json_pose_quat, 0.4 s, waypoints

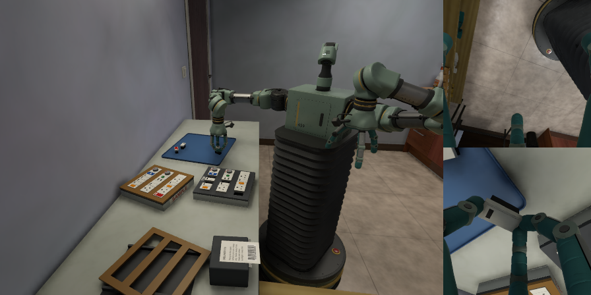R 361 -365 95, 0 0 -100, 61 79 0, 29, tips 0 -48 147, 6 7 145, -6 7 144. L 355 278 295, 0 0 -100, 0 -100 0, 142, tips 0 82 147, 71 -41 147, -71 -41 147. Base. Camera 1161 496 658, -62 -65 -43, -72 70 -1
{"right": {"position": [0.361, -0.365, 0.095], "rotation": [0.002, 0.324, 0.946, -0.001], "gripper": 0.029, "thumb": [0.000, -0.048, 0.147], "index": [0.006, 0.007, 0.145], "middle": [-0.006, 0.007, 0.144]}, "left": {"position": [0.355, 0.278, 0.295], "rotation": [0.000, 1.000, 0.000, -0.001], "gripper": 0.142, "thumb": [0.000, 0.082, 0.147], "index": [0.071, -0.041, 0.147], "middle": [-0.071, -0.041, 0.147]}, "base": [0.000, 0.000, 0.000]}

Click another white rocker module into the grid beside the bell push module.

{"right": {"position": [0.431, -0.301, 0.096], "rotation": [0.003, 0.059, 0.998, -0.008], "gripper": 0.013, "thumb": [0.000, -0.027, 0.143], "index": [-0.004, -0.003, 0.137], "middle": [0.004, -0.005, 0.136]}, "left": {"position": [0.356, 0.279, 0.295], "rotation": [0.001, 1.000, 0.000, -0.001]}}
